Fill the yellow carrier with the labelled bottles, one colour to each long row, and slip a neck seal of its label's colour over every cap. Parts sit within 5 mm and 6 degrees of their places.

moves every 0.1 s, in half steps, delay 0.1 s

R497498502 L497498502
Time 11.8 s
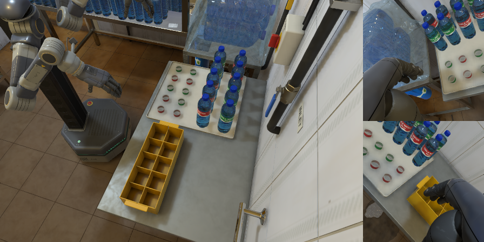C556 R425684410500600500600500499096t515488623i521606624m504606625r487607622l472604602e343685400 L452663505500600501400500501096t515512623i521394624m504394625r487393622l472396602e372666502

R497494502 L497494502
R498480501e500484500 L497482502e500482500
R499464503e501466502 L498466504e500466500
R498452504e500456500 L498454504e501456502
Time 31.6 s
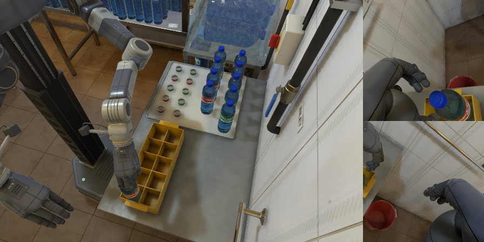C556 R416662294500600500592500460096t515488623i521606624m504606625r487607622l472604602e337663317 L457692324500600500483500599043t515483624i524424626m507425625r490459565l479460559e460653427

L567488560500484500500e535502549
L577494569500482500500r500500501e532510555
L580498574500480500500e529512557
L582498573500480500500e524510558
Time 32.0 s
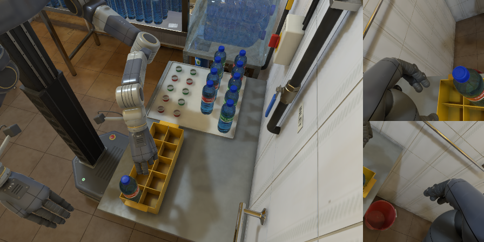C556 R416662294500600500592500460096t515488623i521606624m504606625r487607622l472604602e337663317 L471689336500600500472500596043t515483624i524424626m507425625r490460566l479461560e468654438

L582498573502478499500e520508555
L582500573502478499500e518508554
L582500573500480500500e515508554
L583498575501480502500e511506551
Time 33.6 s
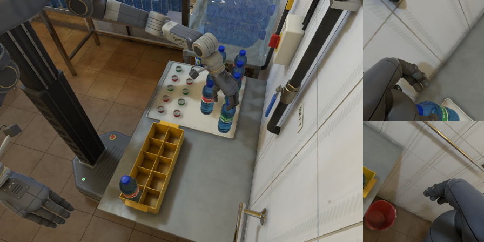C556 R416662294500600500592500460096t515488623i521606624m504606625r487607622l472604602e337663317 L544689398500600500421500561043t515483624i524424626m507425625r490459566l479460560e476655476

L532508532501492497500
L518510519501494497500
L508508509
hold
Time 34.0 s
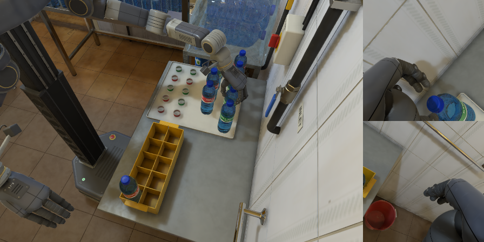C556 R416662294500600500592500460096t515488623i521606624m504606625r487607622l472604602e337663317 L552691405500600500416500555043t515483624i524424626m507425625r490459566l479460560e477654476

hold
L497498502
hold
L497506502
L497516502
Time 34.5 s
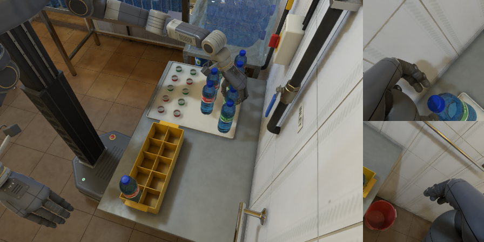C556 R416662294500600500592500460096t515488623i521606624m504606625r487607622l472604602e337663317 L552691406500600500416500555043t515483624i524424626m507425625r490459566l479460560e477654476

L497524502
L498526504
L498522504
L498518504t500496500i499505500m499504500
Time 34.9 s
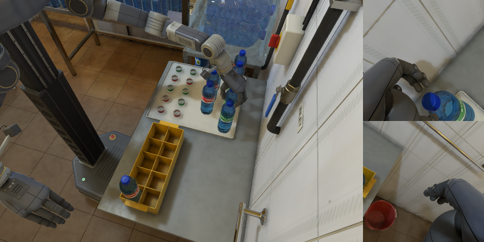C556 R416662294500600500592500460096t515488623i521606624m504606625r487607622l472604602e337663317 L552696406500600500416500555043t515483624i524424626m507425625r490459566l479460560e476656476

L499510503t500488500i499513500m499512500
L498504501t500488500i500513500m500512500
L498500501t500489500i500507500m500507500
Lt500500499m500501499
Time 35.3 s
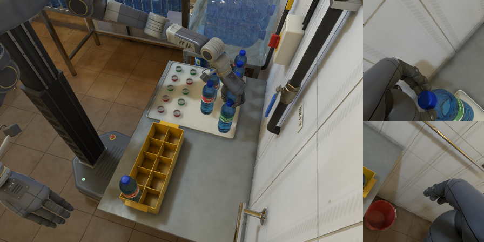C556 R416662294500600500592500460096t515488623i521606624m504606625r487607622l472604602e337663317 L552699406500600500416500555025t515474625i524434626m506434626r490459566l479460560e475657476

Lt501483494i498510496m499508496r500500498l500500499
Lt503467486i497518493m499516492r500500497l500500497
Lt505457479i497523490m499521490l501500497
Lt506458479r500500497
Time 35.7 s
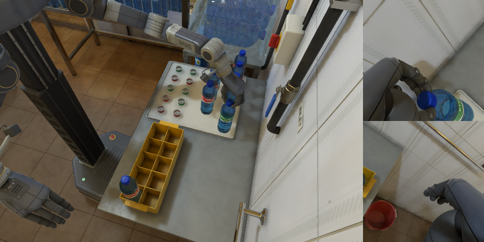C556 R416662294500600500592500460096t515488623i521606624m504606625r487607622l472604602e337663317 L552699406500600500416500555022t515473624i524436625m506435625r490459564l478460558e475657476

L498492504t505458479i496523491m500522490r500500497l501499498
L498484504l501500498
L499466503t505460480i495522491m499521490r500500497l500500498
L497446499t505462482i496520492m496520491l500500498
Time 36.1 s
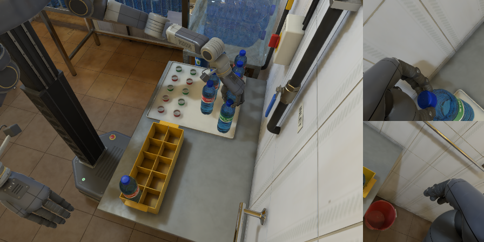C556 R416662294500600500592500460096t515488623i521606624m504606625r487607622l472604602e337663317 L552699406500600501416500555021t515472624i525437625m510435625r490460561l479460555e475657476

L491426496500502500500t506465485i495517493m495518492r500499497l500500498
L485416490500504500500t506468487i495515494m496517492l500499498e516460495
L473416474500506500500t506470488m498516493r500499498l500499498e513460490
L458428460500510500500t504471489m500515494r500499498e511468482
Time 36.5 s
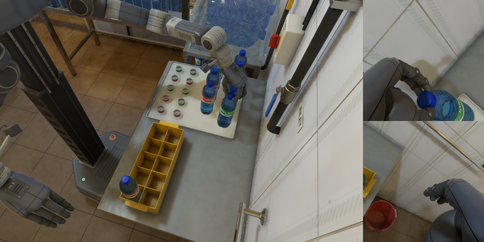C556 R416662294500600500592500460096t515488623i521606624m504606625r487607622l472604602e337663317 L551685404500600500417500556021t515472624i524436625m506435625r490459558l479460553e478652476

L445450444500514500500i497516494m500514494l500499499e505482476
L434474434500518500500t502470488r500499499l500499499e502492471
L430488427498518501500e499500466
L426494425499518503500t502468488i497517494m499515494r499499500e497502463
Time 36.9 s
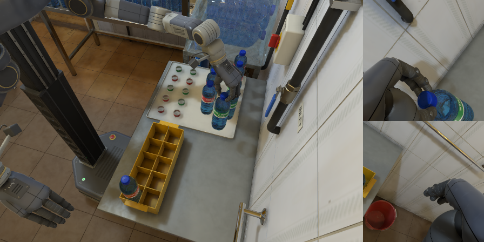C556 R416662294500600500592500460096t515488623i521606624m504606625r487607622l472604602e337663317 L540674392501600500423500564021t517472624i524436625m506436625r490458556l478458551e479647472

L425496426500520500500t502467486m499516493e497502458
L426494425500520500500e496496456
L426496425500518500500e495492452
L426494425500518500500e492494449
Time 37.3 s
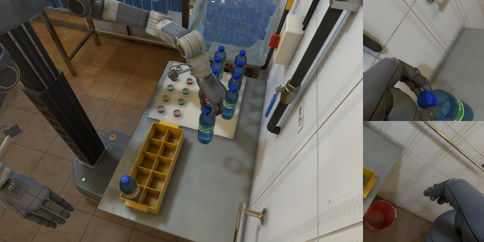C556 R416662294500600500592500460096t515488623i521606624m504606625r487607622l472604602e337663317 L524674375500600500433500575021t517472624i524436626m505436625r490457556l478458551e478648463

L426494425498520501500e490494446
L427496426498520501500e487494445
L427496426500520500500e483492443
L427494426500520500500t501468487i497518493e480488438
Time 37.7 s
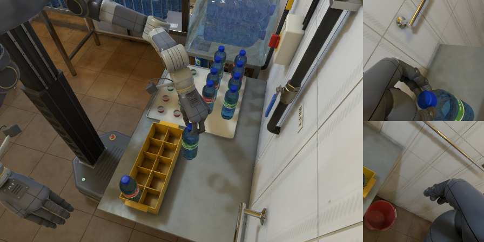C556 R416662294500600500592500460096t515488623i521606624m504606625r487607622l472604602e337663317 L508674357500600500445500584021t517472624i524436626m505436625r490457556l478458551e476647452

L427494426498518501500e478486439
L425494426497518499500e475484436
L426494427499520498500e469482435
L428494428500518500500e461482432
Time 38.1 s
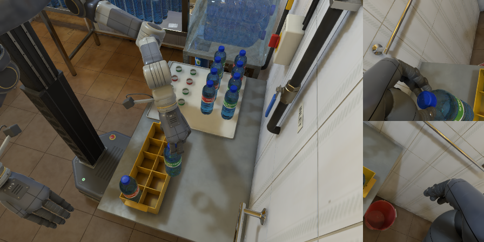C556 R416662294500600500592500460096t515488623i521606624m504606625r487607622l472604602e337663317 L492674339500600500458500591021t516472624i523436625m505436625r490457556l478458551e471644439

L433494432498516501500e460480435
L440496440497516499500
L452494454497512499500
L463494468500508500500
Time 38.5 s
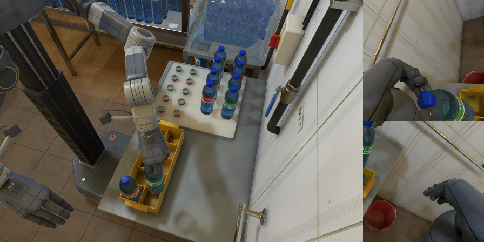C556 R416662294500600500592500460096t515488623i521606624m504606625r487607622l472604602e337663317 L478674323500600500471500596021t516472624i523436625m505436625r490457556l478458551e463640425

L478494483499506498500
L489494493
hold
L498494504
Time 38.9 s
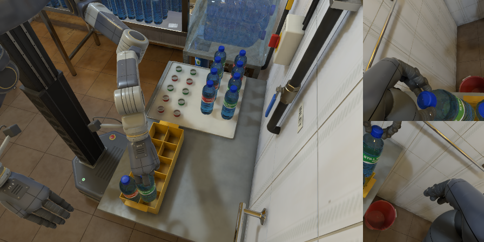C556 R416662294500600500592500460096t515488623i521606624m504606625r487607622l472604602e337663317 L472674318500600500475500597021t516472624i523436625m505436625r490457556l478458551e459639420

hold
Lt501467487
hold
hold
